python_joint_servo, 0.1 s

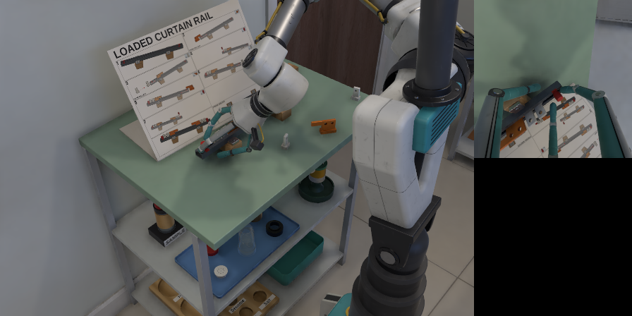R joints 114 24 -109 131 -131 73 -90, 510 37 54, 64 22 -74, 64 38 67, 44, tips 0 -37 200, 21 12 200, -20 12 199. Torso joints 248. Camera -194 716 864, 50 -56 -66, -77 -64 -4
arm.servo_j([1.991, 0.425, -1.905, 2.287, -2.288, 1.272, -1.567])
arm.gripper.move(0.044)
arm.move_thumb(0.000, -0.037, 0.200)
arm.move_index(0.021, 0.012, 0.200)
arm.move_middle(-0.020, 0.012, 0.199)
torso.move(0.248)

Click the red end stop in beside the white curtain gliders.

arm.servo_j([2.026, 0.429, -1.889, 2.147, -2.021, 1.186, -1.760])
arm.gripper.move(0.038)
arm.move_thumb(0.000, -0.025, 0.200)
arm.move_middle(-0.021, 0.012, 0.199)
